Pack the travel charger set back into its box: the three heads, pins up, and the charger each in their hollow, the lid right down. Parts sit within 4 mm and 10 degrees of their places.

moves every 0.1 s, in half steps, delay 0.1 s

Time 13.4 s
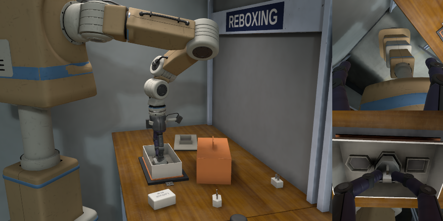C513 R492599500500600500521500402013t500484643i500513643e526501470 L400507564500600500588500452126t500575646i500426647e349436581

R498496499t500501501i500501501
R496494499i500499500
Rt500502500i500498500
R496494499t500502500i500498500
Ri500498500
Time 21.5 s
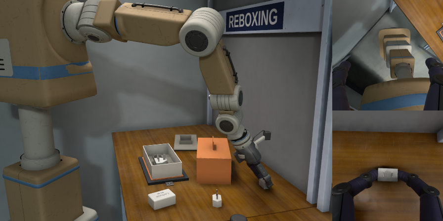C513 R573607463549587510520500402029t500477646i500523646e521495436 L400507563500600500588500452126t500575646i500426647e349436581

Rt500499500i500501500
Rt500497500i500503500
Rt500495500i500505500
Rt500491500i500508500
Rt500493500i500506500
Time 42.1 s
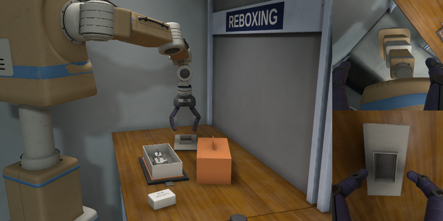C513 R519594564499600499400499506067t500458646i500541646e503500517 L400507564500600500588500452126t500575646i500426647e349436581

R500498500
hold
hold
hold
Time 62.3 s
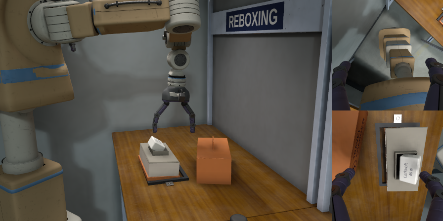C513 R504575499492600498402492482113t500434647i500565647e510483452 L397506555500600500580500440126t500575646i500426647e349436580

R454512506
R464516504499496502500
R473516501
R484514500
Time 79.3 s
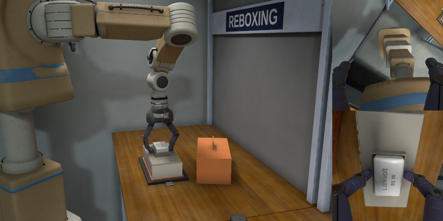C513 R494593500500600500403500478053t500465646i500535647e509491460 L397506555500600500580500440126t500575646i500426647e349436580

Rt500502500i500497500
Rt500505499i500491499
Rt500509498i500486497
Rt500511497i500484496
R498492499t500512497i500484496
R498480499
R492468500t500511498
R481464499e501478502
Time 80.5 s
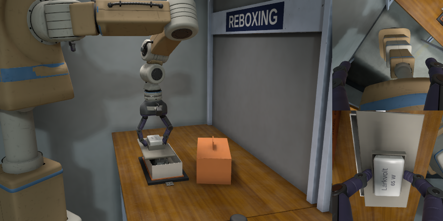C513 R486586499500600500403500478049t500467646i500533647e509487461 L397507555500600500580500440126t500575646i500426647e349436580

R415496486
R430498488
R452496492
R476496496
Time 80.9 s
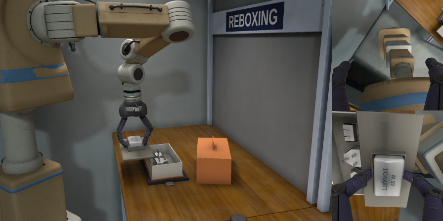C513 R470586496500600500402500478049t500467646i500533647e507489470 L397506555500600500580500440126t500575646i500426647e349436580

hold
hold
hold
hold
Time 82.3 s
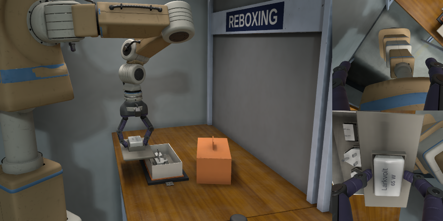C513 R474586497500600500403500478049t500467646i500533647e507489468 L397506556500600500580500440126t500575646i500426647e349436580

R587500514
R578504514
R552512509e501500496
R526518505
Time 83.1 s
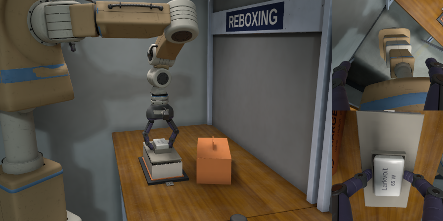C513 R494590500500600500403500478049t500467646i500533647e509488459 L397506555500600500580500440126t500575646i500426647e349436580

R496496501
R496500501
R496504501
R498506499
R498506499
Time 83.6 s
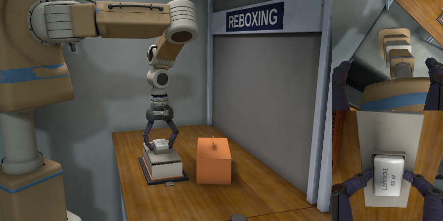C513 R494590500500600500402500478049t500467646i500533647e509489460 L397506555500600500580500440126t500575646i500426647e349436580

R498506499
R496504499
hold
R498498501
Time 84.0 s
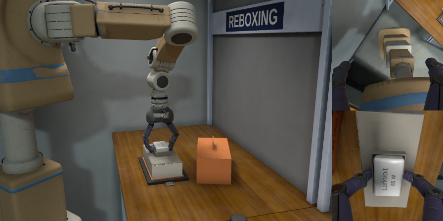C513 R493592500500600500403500478049t500467646i500533647e509490460 L397506555500600500580500440126t500575646i500426647e349436580

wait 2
Rt500508498i500488497
Rt500503499i500496499
Rt500499500i500501500
Rt500497500i500503500
Rt500495500i500505500
Rt500494500i500505500
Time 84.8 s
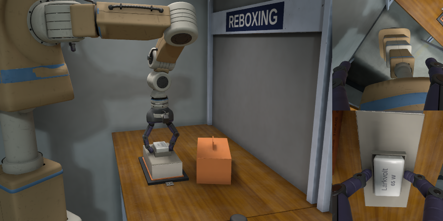C513 R494593500500600500403500478054t500465646i500535647e509490460 L397506555500600500580500440126t500575646i500426647e349436580

Rt500496500
Ri500502500
R496494499
R496480499
R498460499
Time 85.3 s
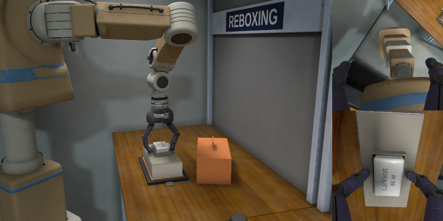C513 R494592500500600500403500478062t500460646i500539647e509490460 L397506555500600500580500440126t500575646i500426647e349436580

R498440499
R499430498t500506500i500494500
R515440496498502501500t500512500i500488500
R538460494498506501500t500512500i500488500
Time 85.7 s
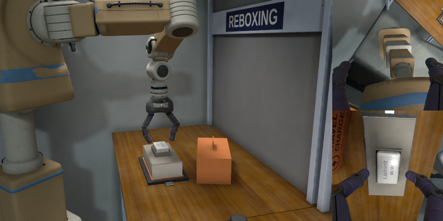C513 R494582500500600500403500478061t500461646i500539647e509484457 L397506555500600500580500440126t500575646i500426647e349436580

R570474491500514500500t500512500i500488500
R596482486500522500500t500508500i500492500e501488473
R609486483500530500500t500504499i500494499
R616488483499534498500t500504500i500496500
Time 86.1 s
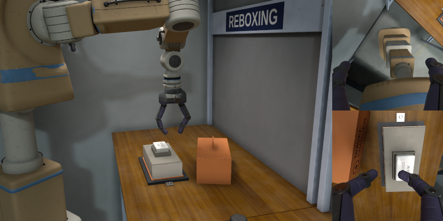C513 R507576498499600500401499487032t500476646i500525647e510481451 L397506555500600500580500440126t500575646i500426647e349436580

R610492485499532498500i500497499
R600494485499526498500t500506499i500492498
R575496488499516498500t500501500i500498500
R550498493499506496500t500504499i500494499
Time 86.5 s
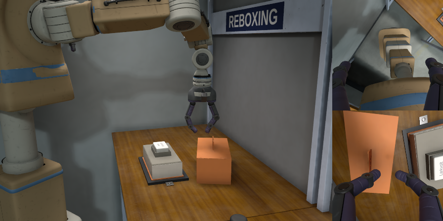C513 R531575495498600500400498509023t500480646i500520646e510481451 L397506555500600500580500440126t500575646i500426647e349436580

R524498498499502496500t500500501i500501500
R506498498t500499501i500501501
hold
Ri500502501
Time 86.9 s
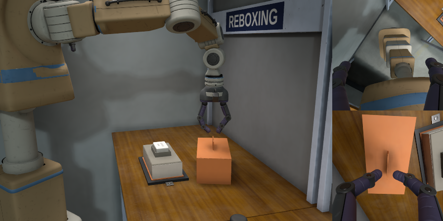C513 R538575494499600500401499512019t500482646i500517645e510482454 L397506555500600500580500440126t500575646i500426647e349436580

R496500499
R496512499
R496526499
R496536499
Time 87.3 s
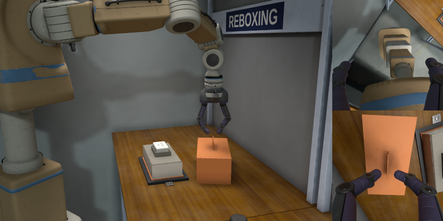C513 R538576494500600500401500512021t500481646i500519646e510483454 L397506555500600500580500440126t500575646i500426647e349436580

R496538499t500506500i500495500
R498532499
R498524499t500506500
R496512499t500506500i500495500
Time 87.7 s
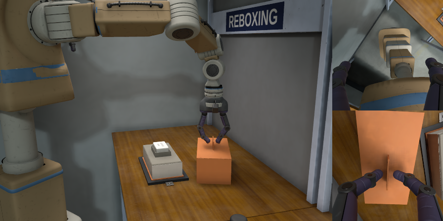C513 R538584494500600500401500512014t500485646i500516646e510487456 L398506555500600500580500440126t500575646i500426647e349436580

Rt500506500i500495500
Rt500506500i500495500
Rt500505500i500495500
Ri500495500
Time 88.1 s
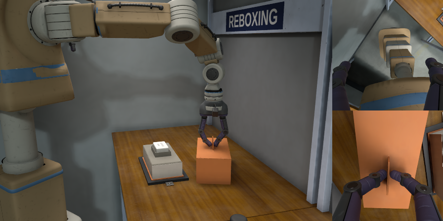C513 R538586494500600500401500512002t500492646i500511647e510488457 L397506555500600500580500440126t500575646i500426647e349436580

Rt500503498i500496498
Rt500507496i500490495
Rt500512494i500484492
R496492499t500512494i500483492
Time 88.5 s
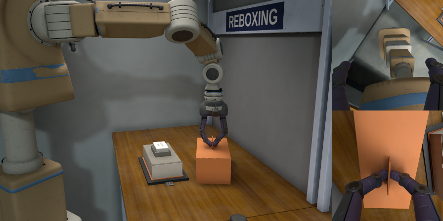C513 R538586494500600500401500512000t500494646i500509646e510488457 L397506555500600500580500440126t500575646i500426647e349436580

R496474499t500512494i500483492
R492450500502498499500
R478420502502492499500e498452484
R458398505500486500500e498442476
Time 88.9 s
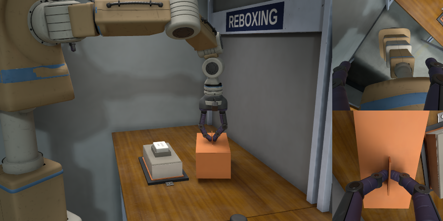C513 R537580494500600501401500511000t500495646i500509646e510486455 L398507556500600500580500440126t500575646i500426647e349436580

R425400508498478501500
R398416513498472501500
R382442516498472501500e494462491
R370462517499472502500e493462506
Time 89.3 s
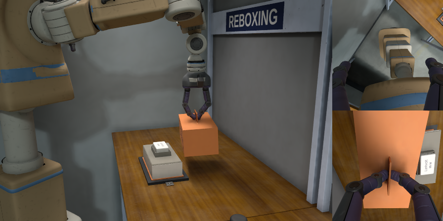C513 R522561497501600501400501495000t500495646i500509646e509475448 L397506555500600500580500440126t500575646i500426647e349436580

R372480516499476502500
R384496515499480502500
R416522511499488502500
R452544505
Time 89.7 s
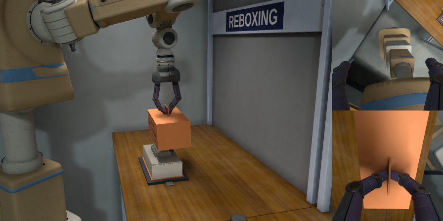C513 R498559500501600500402501479000t500495646i500509646e508470451 L397506555500600500580500440126t500575646i500426647e349436580

R478550502
R492544500
R496526499
hold
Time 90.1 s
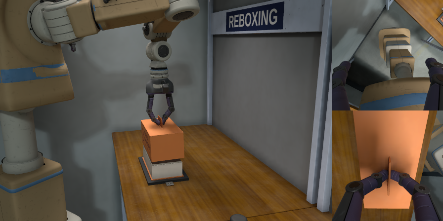C513 R494569500500600499402500478000t500495646i500509646e509475455 L398507555500600500580500440126t500575646i500426647e349436580

hold
hold
R496498499
R498502501501500504500
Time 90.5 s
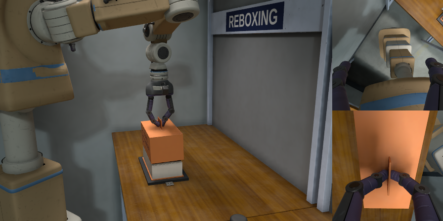C513 R494570500500600500402500478000t500495646i500509646e509476456 L397506555500600500580500440126t500575646i500426647e349436580

R498506501500500506500
R498508501
R496508499499500502500
R496508499
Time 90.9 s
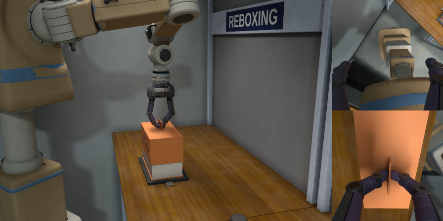C513 R494572501497600500402497478000t500495646i500509646e509477455 L398506555500600500580500440126t500575646i500426647e349436580

R496508499
R498508499
R498506499
R498506501
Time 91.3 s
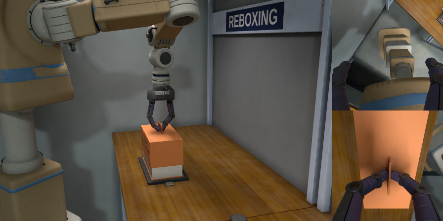C513 R494574501496600499402496478000t500495646i500509646e509478456 L397506555500600500580500440126t500575646i500426647e349436580

R496508501
R496508499
R498508499
R498508499
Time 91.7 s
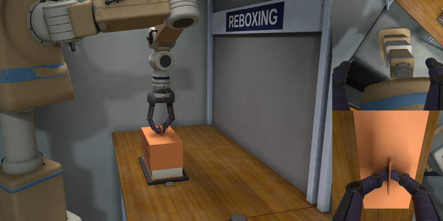C513 R494576501497600499402496478000t500495646i500509646e509480457 L397506555500600500580500440126t500575646i500426647e349436580

R496508499
R496508501
R498506501
R498506499
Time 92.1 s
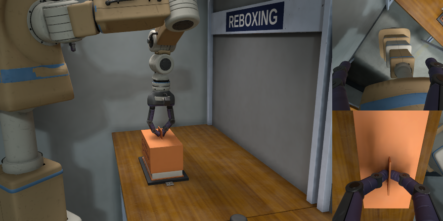C513 R494579501497600499402496478000t500495646i500509646e509481457 L397506555500600500580500440126t500575646i500426647e349436580

R496508499
R496508499
R498508499
R498508499t500510495i500482491
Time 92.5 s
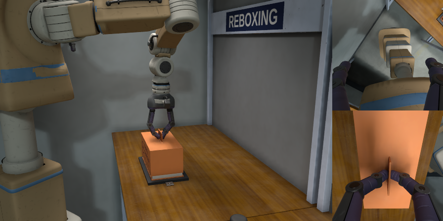C513 R494581501497600499402496478000t500495646i500509646e509482458 L397506555500600500580500440126t500575646i500426647e349436580

R498508499e498502509
R496508499e499498511
R496506501e500504506
Re499504504
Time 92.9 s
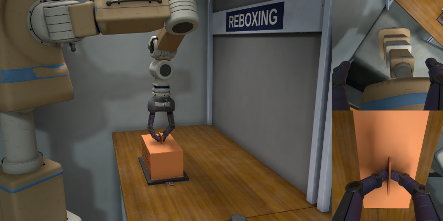C513 R494583501497600499402496478000t500495646i500509646e509483459 L397506555500600500580500440126t500575646i500426647e349436580

R498500499
R498498499
hold
hold
hold
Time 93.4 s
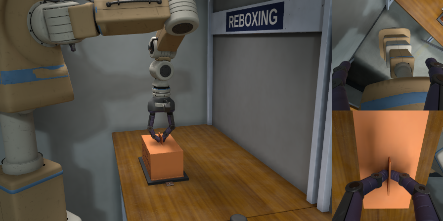C513 R494584501497600499402496478000t500495646i500509646e509483459 L397506555500600500580500440126t500575646i500426647e349436579

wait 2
Rt500507497i500488495
Rt500502499i500497499
Rt500498500i500501500
Rt500496500i500503500
Rt500491500i500506500
Rt500490500i500508500
Ri500505500
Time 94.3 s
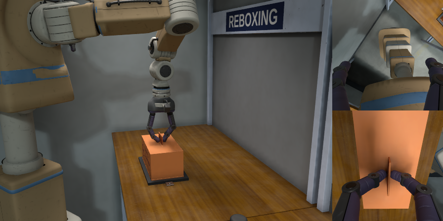C513 R494584501497600499402496478008t500488646i500513646e509483459 L397506555500600500580500440126t500575646i500426647e349436579

Rt500495500i500502500
R498490499t500488500i500508500
R498468499t500478499i500516500
R498440499t500484500
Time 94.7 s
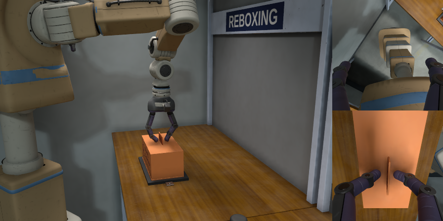C513 R494583501497600499402496478026t500477646i500520646e509483459 L397506555500600500580500440126t500575646i500426647e349436579

R496408499t500493500
R496392501t500501501
R496408499i500502500
R496436499
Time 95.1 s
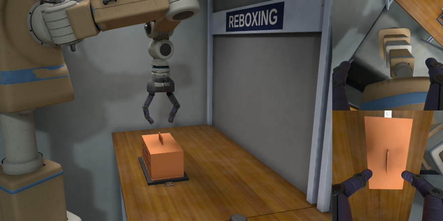C513 R494564501497600500402497478050t500466646i500532646e509475454 L397506555500600500580500440126t500575646i500426647e349436579

R496466499
hold
hold
hold
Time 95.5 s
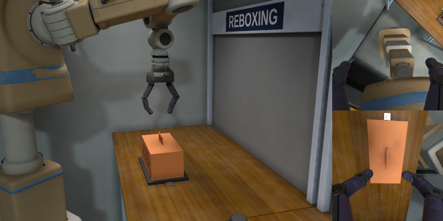C513 R494559501497600499402497478050t500466646i500533646e508471452 L398507555500600500580500440126t500575646i500426647e349436579

hold
hold
hold
hold
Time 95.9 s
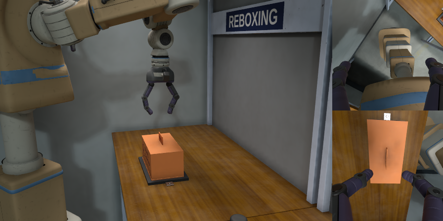C513 R494559501497600499402496478050t500466646i500533646e508471453 L397506555500600500580500440126t500575646i500426647e349436579

hold
hold
hold
hold
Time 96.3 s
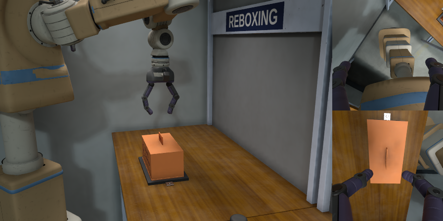C513 R494559501497600499402496478050t500466646i500533646e508471453 L397506555500600500580500440126t500575646i500426647e349436579

done
